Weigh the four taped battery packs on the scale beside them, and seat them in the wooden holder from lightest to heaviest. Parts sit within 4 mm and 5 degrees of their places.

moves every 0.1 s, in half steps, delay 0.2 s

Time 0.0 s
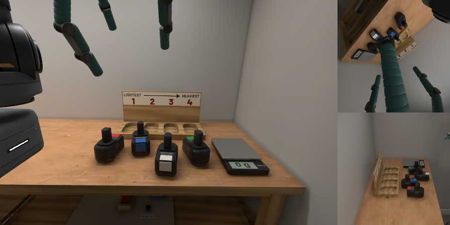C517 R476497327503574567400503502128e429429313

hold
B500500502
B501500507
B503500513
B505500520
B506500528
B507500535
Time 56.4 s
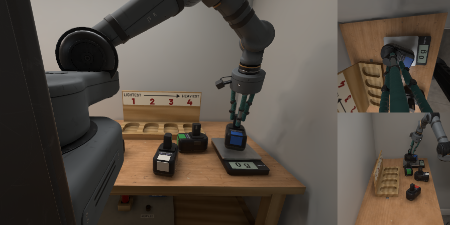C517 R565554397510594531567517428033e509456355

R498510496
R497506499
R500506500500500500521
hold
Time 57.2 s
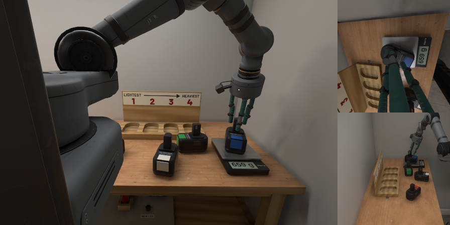C517 R565557396510595531568516428053e510458355

hold
hold
hold
hold
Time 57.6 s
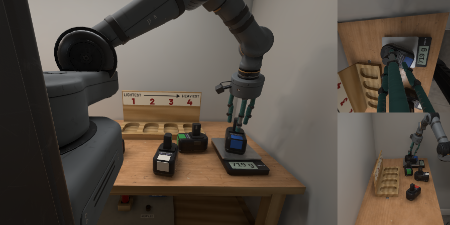C517 R565558396510595531568516428054e510458355

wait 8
R500476500
R495454498
R471444488
R445450478500498500500
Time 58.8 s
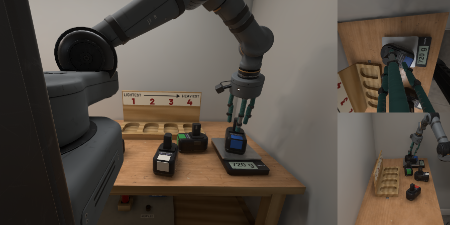C517 R565554396511594531568516428054e508455355

R422468470500496500500
R408490463500494500500
R403504461501494502500
R403506461499494503500
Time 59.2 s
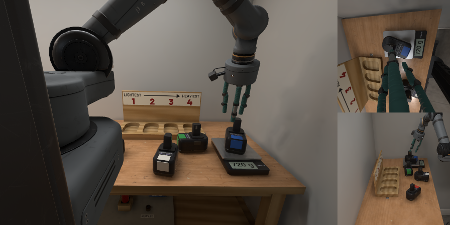C517 R552546391511594532569516430054e494446350

R403506461498494501500
R404506463498492501500
R404510463499492503500
R404516463499492503500
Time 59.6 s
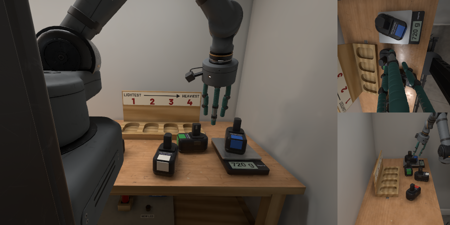C517 R532547383510594533572516433054e479440345

R405518460499494503500
R406516462499494503500
R409516465499494503500
R416516466
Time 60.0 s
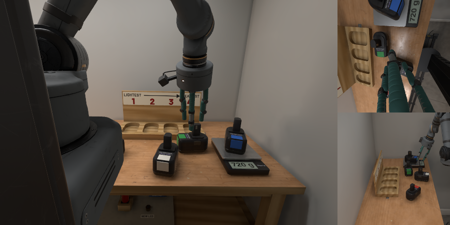C517 R509550374507594533576517437054e466436340

R436516473498498501500
R458514483498498501500
R479510492
R492504497
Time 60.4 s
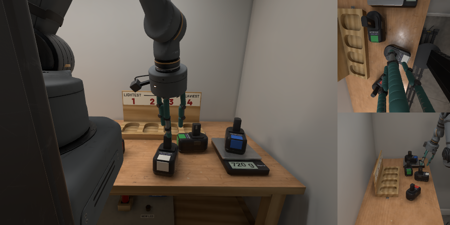C517 R495553368507594533577516438054e458434336

hold
hold
hold
R502516506
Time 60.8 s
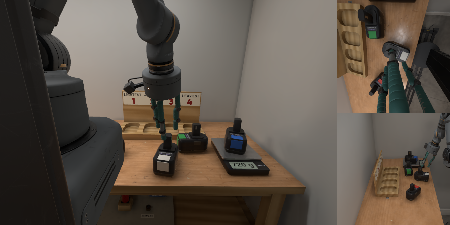C517 R493553367506594533577516439054e458434336

R502532510
R502544514
R503546516
R504540514
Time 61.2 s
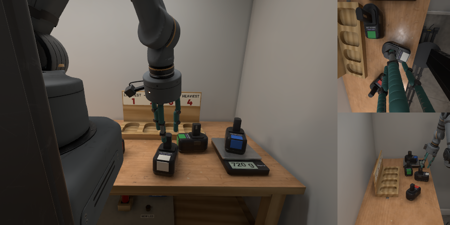C517 R494558369505594532577517439054e462438337

R504528509
R501514506
hold
hold
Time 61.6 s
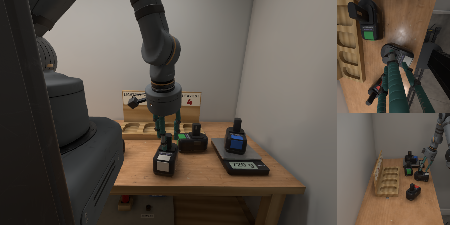C517 R494566371505595532577517439054e466443339

R499500498502502499460
R499500498500502500460
R500498500500500500460
R501500502500500500460
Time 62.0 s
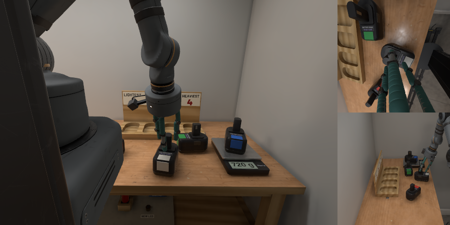C517 R494566371506594533577517438052e465443338

R501500502500500500460
hold
hold
hold
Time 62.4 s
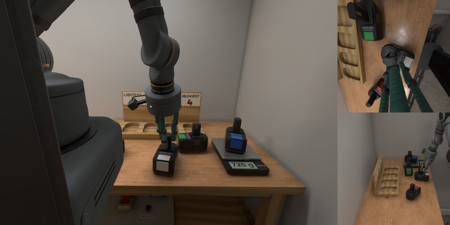C517 R494566371506594532577517438033e465443338

hold
hold
R492478508
R482458523500498500500
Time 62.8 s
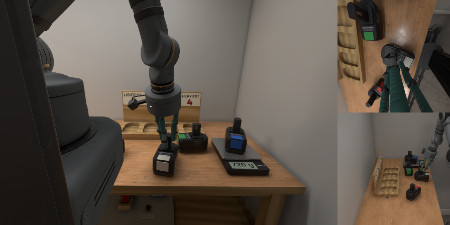C517 R494566372506594532577516438033e465443338

R466454552500496500500
R448460577500496500500
R437466588500494500500
R435472591503492501500
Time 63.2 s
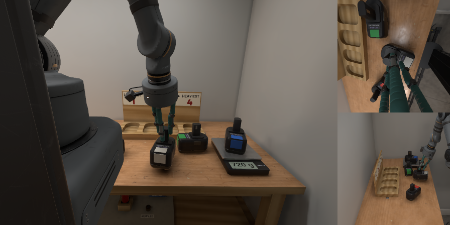C517 R489559379505595531578516439033e457437344

R436474588503492503500
R437476588503492501500
R438478589503490501500
R436484590501490502500
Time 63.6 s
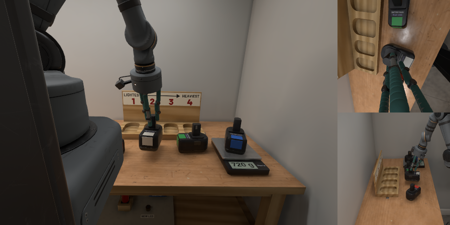C517 R475554397504595531581515443033e449435351

R436488590501492502500
R435492593502492499500
R435494593502492499500
R436496590503492501500
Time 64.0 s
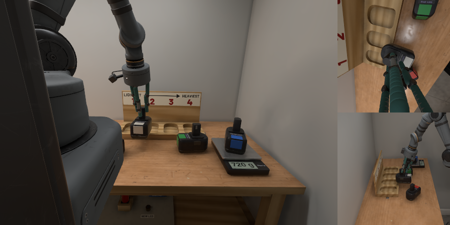C517 R462552417502595531584515449033e444437361

R438498589503494501500
R444502583503494501500
R456510560
R474518535
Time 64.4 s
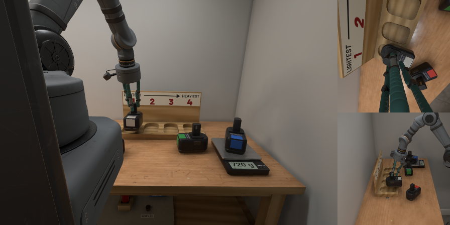C517 R449552436500595530587515453033e439443372

R489512515
hold
hold
R502496499
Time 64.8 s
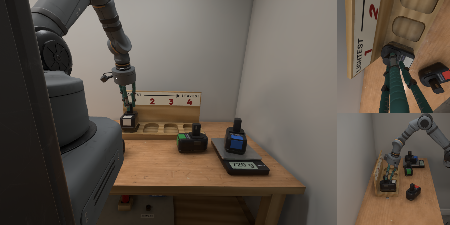C517 R444556443499595531588516455033e438446376

hold
R500496500
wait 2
R503510497504498498500
R507526495506498499500
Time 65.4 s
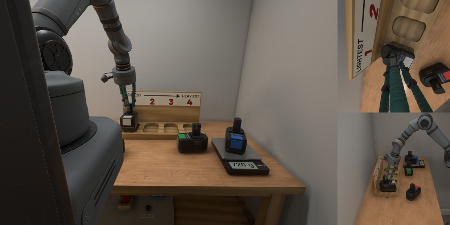C517 R444556443499595531588516454033e438446376

R506534493
R505530496
R501518497
R499510498500498500521
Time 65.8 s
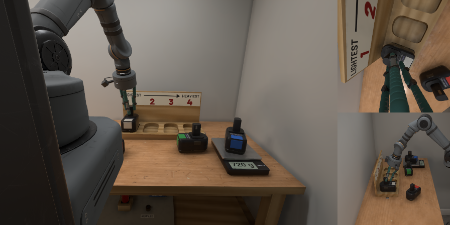C517 R445562442499594534588517455033e439449379

hold
hold
hold
hold
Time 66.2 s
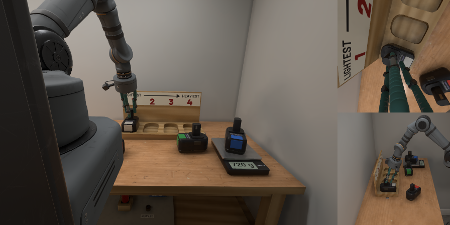C517 R445564442499594534588517456046e439449379

hold
hold
hold
R499476498
R499452492499498498500
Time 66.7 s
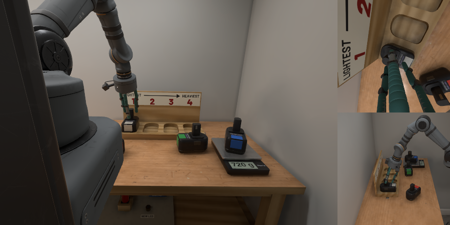C517 R445564442499594534588517456054e439449379

R496440469500490500500
R492446447500480500500
R492466436500470500500
R491488432500466500500
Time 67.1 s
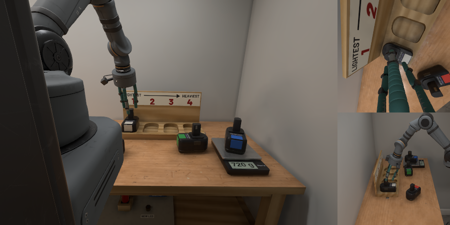C517 R444553436497594534591516463054e439441370

R490498437498464501500
R491500439498462501500e506488469
R495500441498462501500
R492502440498464501500
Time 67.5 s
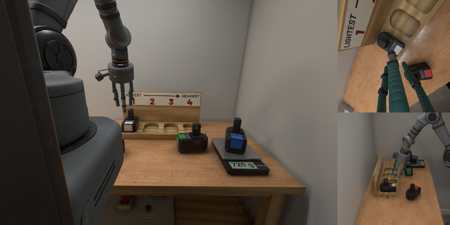C517 R442551424490594533597516484054e440436362

R493504442498464501500
R493504444500464500500
R493504442500462500500
R492506436498462501500
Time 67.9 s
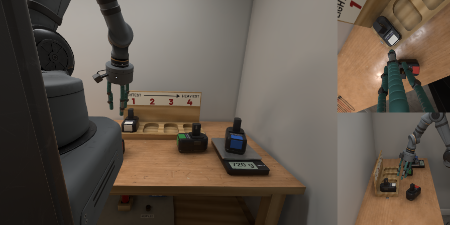C517 R441551411481594528598517511054e442434357

R492508431498464501500e503498481
R492510431498468501500e495502478
R492512440497474499500e494502481
R494510455497484499500e496502486
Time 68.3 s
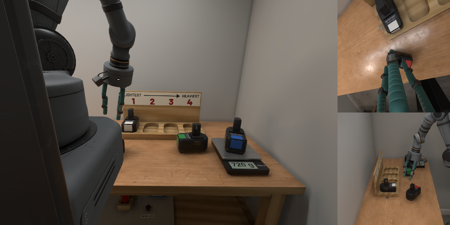C517 R439552398473594523592517536054e443434352

R499508477497492499500e494504492
R501504491
hold
R500500500500500500500
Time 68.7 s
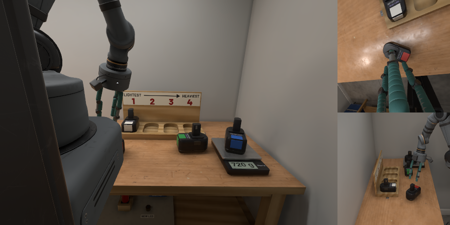C517 R438554390472594519587517546054e442434350

hold
hold
hold
R496516502e501510508
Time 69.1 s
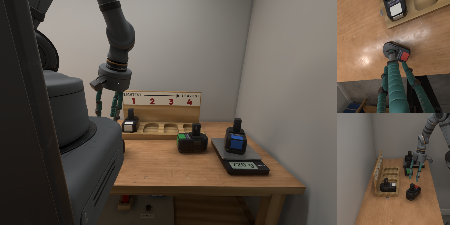C517 R438554390472594519587517546054e442434350

R493532505e503524516
R490544507
R488546507
R491538508
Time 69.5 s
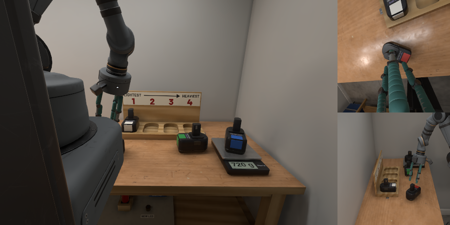C517 R437559391471594519587518546054e443438353

R493528505
R496514502
hold
hold
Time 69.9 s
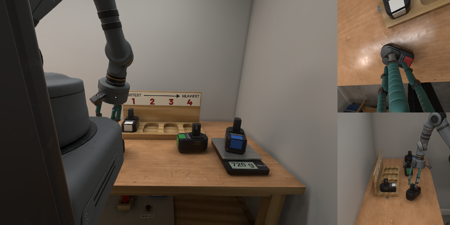C517 R435566392471594518587518546054e444443357

R500500500500500500460
R500500500500500500460
R500500500500500500460
R500500500500500500460
